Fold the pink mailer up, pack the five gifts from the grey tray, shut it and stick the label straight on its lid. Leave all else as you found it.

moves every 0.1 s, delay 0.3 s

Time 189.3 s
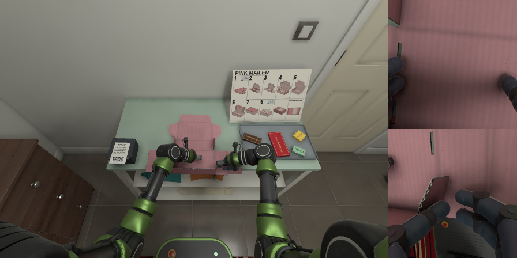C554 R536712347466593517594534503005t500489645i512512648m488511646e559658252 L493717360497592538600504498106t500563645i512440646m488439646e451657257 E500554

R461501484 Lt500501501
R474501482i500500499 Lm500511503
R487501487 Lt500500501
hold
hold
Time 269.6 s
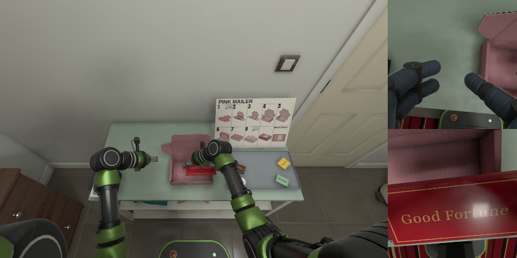C555 R508720344501600509600499501126t500418641i512582641m488583641e553656252 L450687339499590544600500502026t500522645i512479646m488479647e449657227 E500554

hold
hold
hold
hold
R501500499
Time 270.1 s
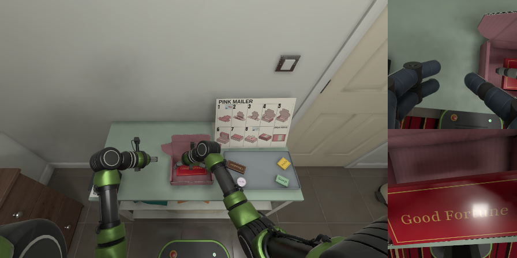C555 R499721344500600509600500502126t500418641i512582641m488583641e550655256 L450687339499590544600500502026t500522645i512479646m488479647e449657227 E500554

hold
R501500499
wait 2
R501517499
R501535498
R501548497
R500548497
R500538498
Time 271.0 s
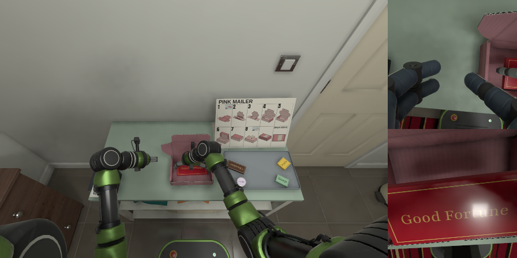C555 R499722345500600509600500501126t500418641i512582641m488583641e550655256 L450687339499590544600500502026t500522645i512479646m488479647e449657227 E500554

R500528498
R501515497
R501507498t500513506i500488505m500489505
Rt500504502i500496502m500496502
Rt500499499i500501499m500501499
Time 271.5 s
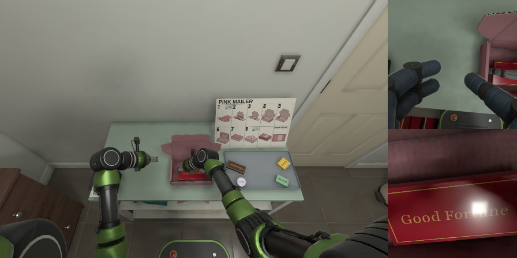C555 R499740344500600509600500501126t500418641i512582641m488583641e548654260 L450687339499590544600500502026t500522645i512479646m488479647e449657227 E500554

R500500498t500498498i500503498m500502498
Rm500503498
Rm500502499
R500496498t500499500i500503498m500502499
R500478497t500497499i500503498m500502499
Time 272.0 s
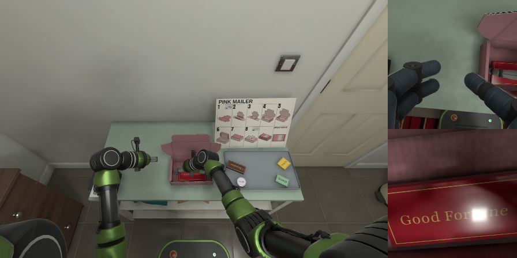C555 R500742344500600509600500501126t500416639i512584640m488584640e548654261 L450687339499590544600500502026t500522645i512479646m488479647e449657227 E500554

R502457497500499500500t500498500i500497502m500497502
R509443496500498499500t500508505i500489507m500490507
R519443495500495498500t500510507m500489507
R536458495501492496500t500511507i500489506m500489506
R552474495501488495500t500510504i500489503m500488503
